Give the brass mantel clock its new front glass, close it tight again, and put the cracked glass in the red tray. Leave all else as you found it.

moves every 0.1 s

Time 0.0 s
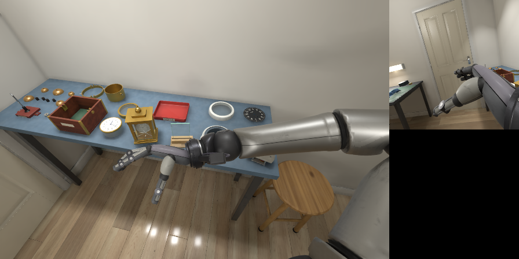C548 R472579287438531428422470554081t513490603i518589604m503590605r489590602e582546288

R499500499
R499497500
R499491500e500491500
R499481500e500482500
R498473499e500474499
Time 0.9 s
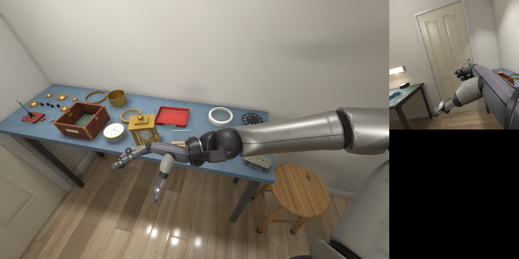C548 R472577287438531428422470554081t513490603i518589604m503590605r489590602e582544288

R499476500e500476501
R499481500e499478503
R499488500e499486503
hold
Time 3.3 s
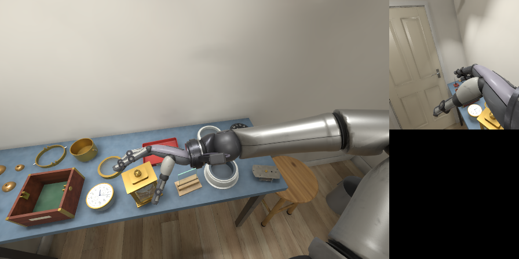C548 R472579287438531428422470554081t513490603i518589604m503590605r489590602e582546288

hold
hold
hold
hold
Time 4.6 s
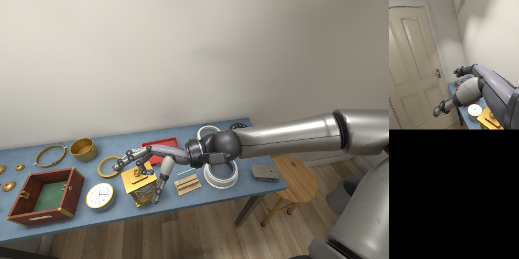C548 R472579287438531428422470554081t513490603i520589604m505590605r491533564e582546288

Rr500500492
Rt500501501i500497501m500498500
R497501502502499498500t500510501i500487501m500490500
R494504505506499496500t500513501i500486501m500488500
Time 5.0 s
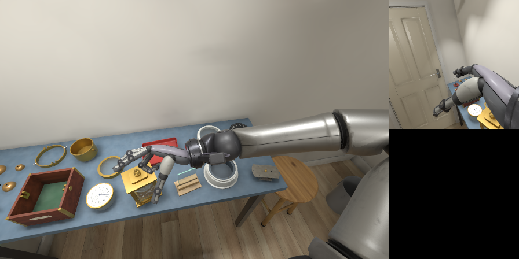C548 R472579287438532428421470554081t513491604i520583606m505586605r491533556e582546289

R491507510511498493500i500489500m500488500
R488509514514497491500i500497500m500495500
R487510517517496489500t500504499i500497500m500495500
R486511518518496489500t500504499m500496500
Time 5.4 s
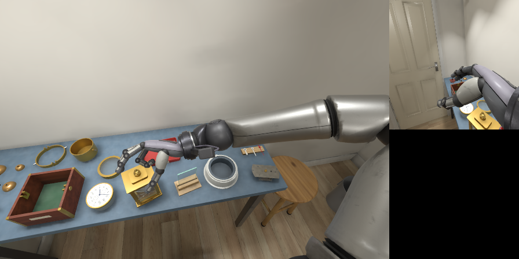C548 R469583292445549432417470546058t513504605i520573606m505575605r491533556e575539290

R486512518518496488500t500502500i500496499m500495499r500500499
R486512518518496488500t500498500i500500499m500499500
R485512518519496488500t500504500i500498500m500497500
R485512517519496488500t501517498i500492500m500492499r500501498
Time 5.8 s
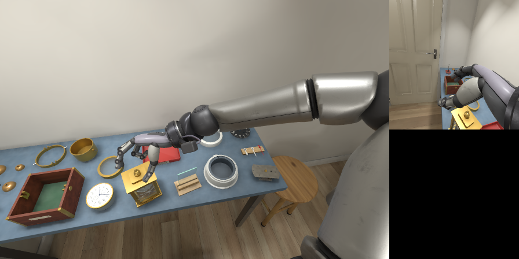C548 R464588299457570443410474536053t513505605i520571605m505571605r491533555e564531291

R485512517519496489500t500502499i500501500m500501500r500500501
R486512517518496489500
R486513517518496488500i500505500
R485513517519496488500
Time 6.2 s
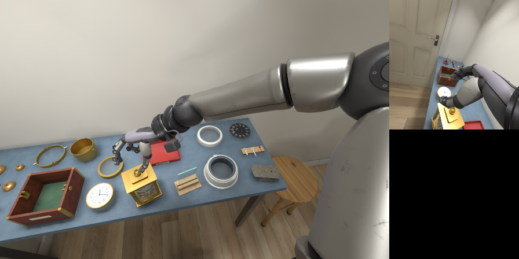C548 R460593306471586459405480525050t513509604i520571605m505571605r491533556e552525290

R485513517519496488500
R485513517519496488500
R486513517519496488500
R486514516518496489500
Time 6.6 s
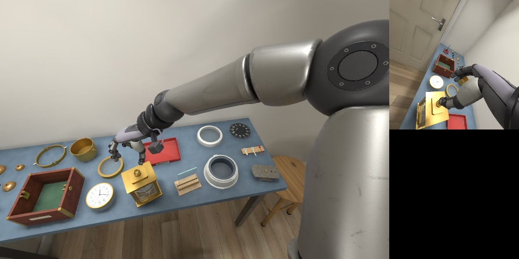C548 R456598313486597479402490517051t513508604i520571605m505572605r491533556e538521287

R487517516517496489500
R487521515516496490500
R491525510512497492500
R495527505
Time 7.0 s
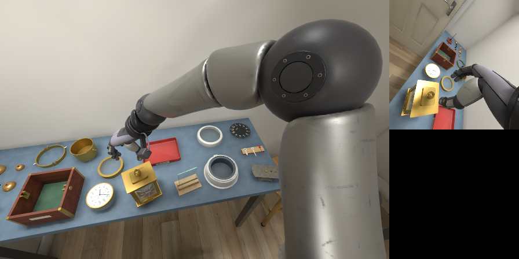C548 R452606319499600497401499511051t513508604i520571605m505572605r491533556e526521285

R498520502
R500511500501500500500
hold
hold
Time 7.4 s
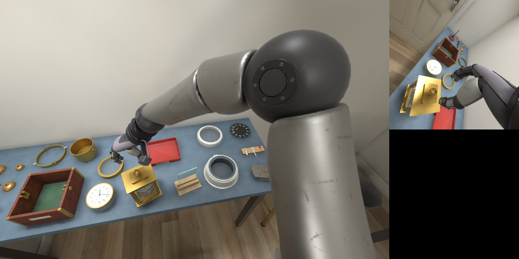C548 R452611320500600500401500510051t513508604i520571605m505572605r491533556e524523287

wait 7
R499499499
hold
hold
hold
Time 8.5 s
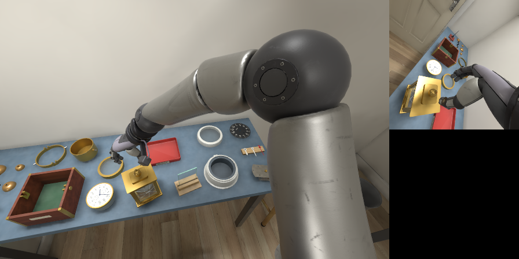C548 R451611320500600500401500510051t513508604i520571605m505572605r491533556e524523287

R500508499t500506500i500495500m500495500
R500517499
R499526499t500506500i500495500m500495500
R499530499t500504500i500495500m500495500
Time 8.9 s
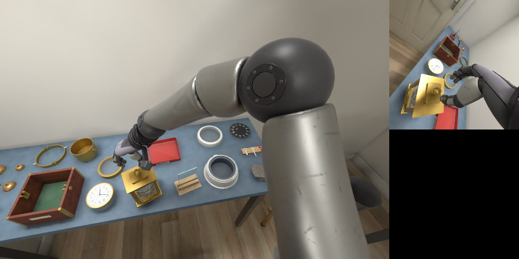C548 R451617320500600500401500510040t513514604i520566605m505567605r491533556e524525290

R499532499t500504500i500495500m500495500
R500531499i500495500m500495500
R500527499t500503500i500495500m500495500
R500521499t500503500i500496500m500495500
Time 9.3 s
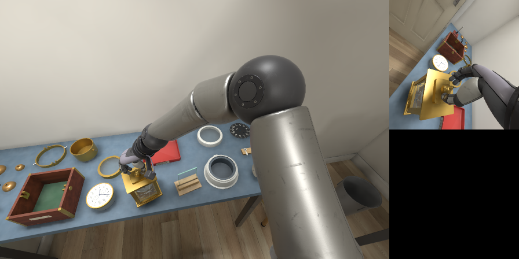C548 R451628320500600500401500510030t513517604i520560605m505560605r491533556e523532296

R499512499t500503500i500496500m500495500
R499505499t500503500i500496500m500495500
Rt500503500i500496500m500495500
R500500499t500499500i500496500m500495500
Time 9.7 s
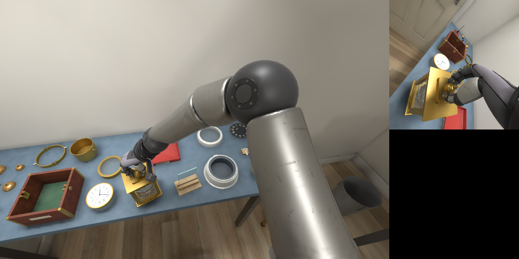C548 R451630320500600500401500510022t513519604i520555605m505554605r491533556e523535297

Ri500495500m500495500
Ri500495500m500495500
Ri500495500m501500500
Ri500495500
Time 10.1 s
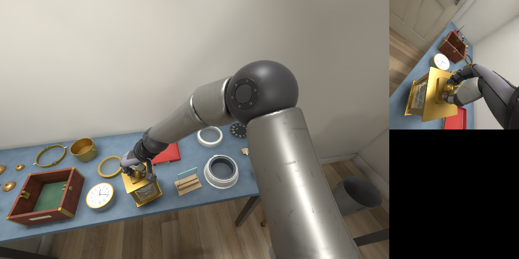C548 R451630320500600500401500510020t513518604i520550606m506551606r491533556e523535297

Rt500506499i500498499m500497498r500500499
Rt501510498i499496498m499494498r500500497
Rt501512498i499495498m499493498
Ri499494498r500500497
hold
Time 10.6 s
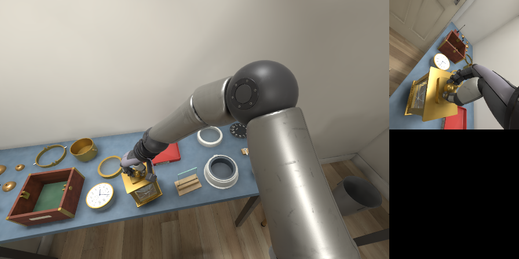C548 R451630320500600500401500510017t512521604i520550605m505550605r491534552e523535297

Rm500494497r500500498
Rr500500498
R500499499500499500500
R500499499500493500500r500501498
R500499499500486500500
R500499499500481500500t501511498i498494498r500501498e503509507
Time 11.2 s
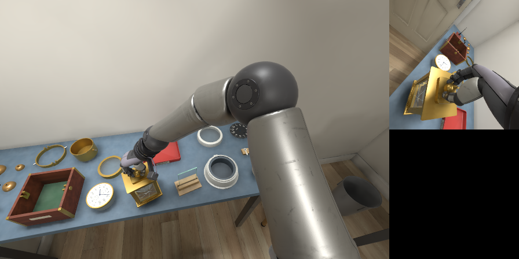C548 R451630320500600500400500503017t513521604i521550605m505550605r491534549e523536298

R500499499500479500500
R500499499500478500500
R500500499500479500500r500501499
R500499500500479500500
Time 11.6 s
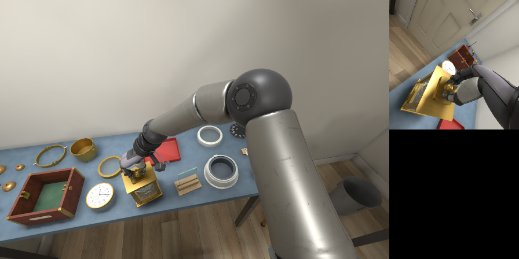C548 R451630320500600500402500480017t513521604i520550605m505550605r491535548e524540301

R500499500500479500500
R500499500500479500500t499510497i499494498r500501499
R500500500500479500500t498512497
R500500500500479500500t498514496i499492497m500493497
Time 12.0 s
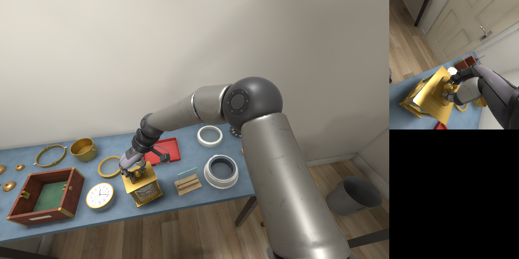C548 R451630320500600500412500453017t514521604i520550605m505550605r491536547e523544303

R500499500500480500500t499515496i499491497m500492497
R499499500500486500500
Rt499515496
hold
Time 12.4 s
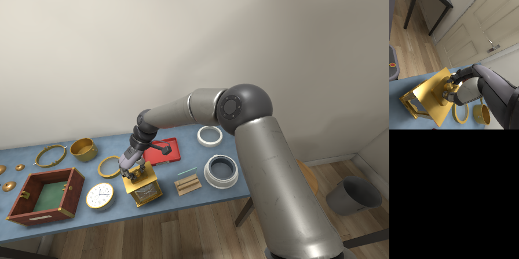C548 R451630319500600500422500437016t513521604i521550605m506550605r491537547e521548304

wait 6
R500500500t499508498i499496498m499496498
Rt500501500i500499500m500499500
Rt500498500i500502500m500501500
R499499498t500497500i500503500m500503500
R499499488t500496500i500504500m500504500
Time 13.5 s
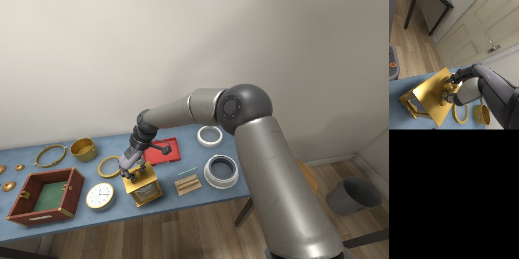C548 R451630319500600500422500437022t513518604i521553605m506552605r491537547e521548304

R499499479t500495500i500509500m500509500r500499502
R499499485r500498505
R497499499t500499500i499505500r500498505
R494499510i499501500r500499505
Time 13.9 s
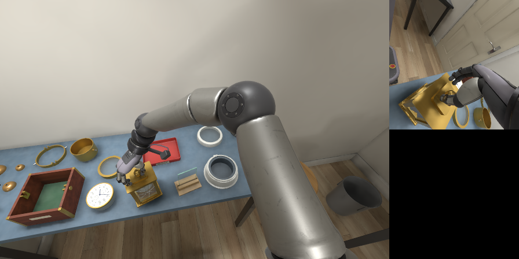C548 R451630316500600500422500437035t514513605i520561606m506560606r491534551e521546304

R491500513t499501500r500499504
R487500511m499500500
R486500509t497503500
R493499511r500500501
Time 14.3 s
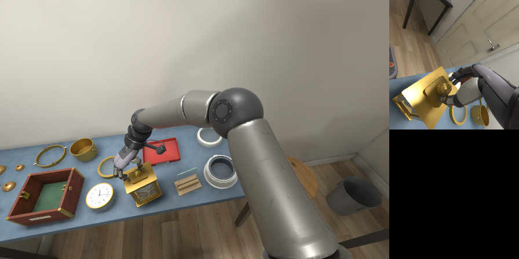C548 R447630320500600500422500437035t513513605i520561606m505561606r491534555e518549304

R504499514t498504500
R513499516t500503500e505502502
R517499514t501503500
R514499503
